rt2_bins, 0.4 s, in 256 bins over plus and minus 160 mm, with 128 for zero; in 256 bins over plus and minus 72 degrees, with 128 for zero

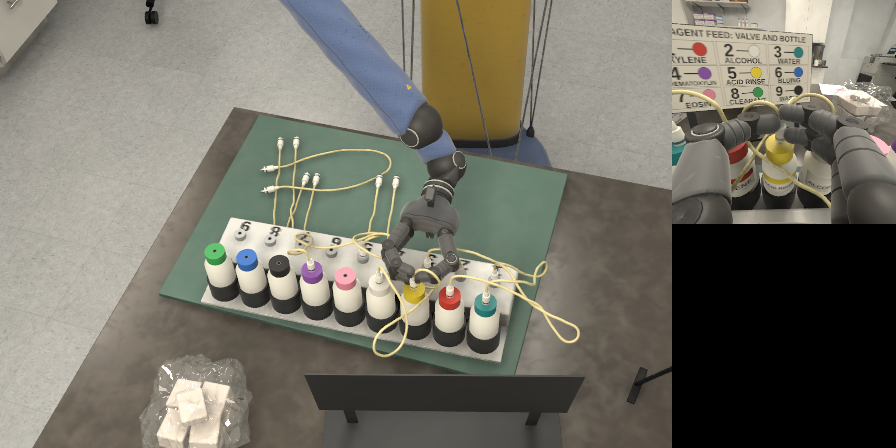R 1122 -118 184, 97 -22 -11, -22 -98 -3, 0, tips 0 -15 159, 15 3 161, -15 11 160. Base. Camera 2120 -38 1548, -63 -13 -77, -10 99 -8

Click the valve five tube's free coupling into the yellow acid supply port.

0 128 128 124 129 129 128 255 128 128 128 128 128 128 128 128 128 128 128 128
